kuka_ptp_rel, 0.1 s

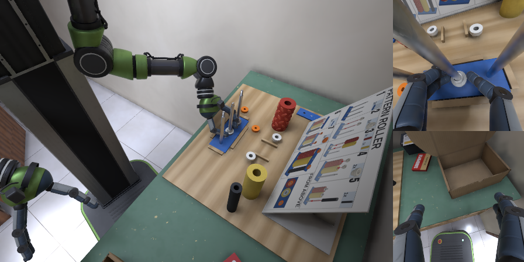R joints -2 -41 129 50 -55 57, 358 -144 179, 70 0 -71, 1 -100 0, 126, tips 0 -75 146, 12 74 147, -12 74 147. L joints 60 -18 95 44 -88 5, 359 418 40, 68 22 -70, 4 -96 -27, 27, tips 0 24 145, 12 -19 146, -12 -22 146. Torso joints 802. Base. Camera 678 -9 687, -48 40 -78, 67 74 -4

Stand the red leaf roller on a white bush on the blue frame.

L: GRIP(28.5)
